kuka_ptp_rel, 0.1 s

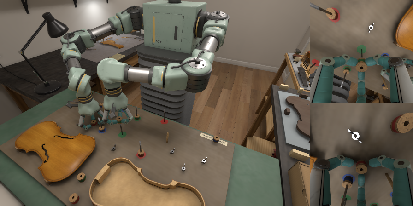R joints 76 33 -97 89 -128 89 36, 526 -182 840, 0 0 -100, -100 8 0, 40, tips 0 -28 133, 24 14 132, -25 14 132. L joints 78 8 -86 82 -138 111 11, 512 -18 923, 0 0 -100, 90 -44 0, 20, tips 0 18 131, 15 -9 131, -16 -9 132. Torso joints 412. Base. Camera 848 338 1392, -69 -38 -62, -48 88 0

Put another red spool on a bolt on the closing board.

R: PTP_REL {A1 -0.01, A2 -0.03, A3 0.00, A4 -0.05, A5 0.01, A6 0.01, A7 -0.03}
R: GRIP(39.9)
L: GRIP(5.1)
